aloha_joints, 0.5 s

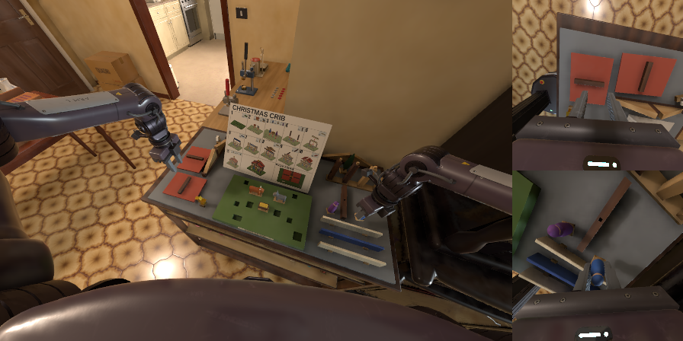R joints 90 72 -110 106 -71 -6 96, 411 -363 86, 0 0 -100, 45 -89 0, 23. L joints 106 48 -125 79 -69 15 20, 543 359 144, 0 0 -100, 99 -17 0, 36. Torso joints 831. Base. Head 4 52. Camera 130 4 675, 61 5 -79, 7 -100 0
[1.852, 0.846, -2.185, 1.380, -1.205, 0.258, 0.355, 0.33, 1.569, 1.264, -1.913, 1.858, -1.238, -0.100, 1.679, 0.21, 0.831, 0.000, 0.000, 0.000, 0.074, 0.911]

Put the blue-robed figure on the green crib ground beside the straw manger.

[1.856, 0.847, -2.184, 1.382, -1.208, 0.260, 0.354, 0.33, 1.694, 0.976, -1.930, 2.012, -1.308, -0.054, 1.729, 0.00, 0.829, 0.000, 0.000, -0.001, 0.074, 0.911]
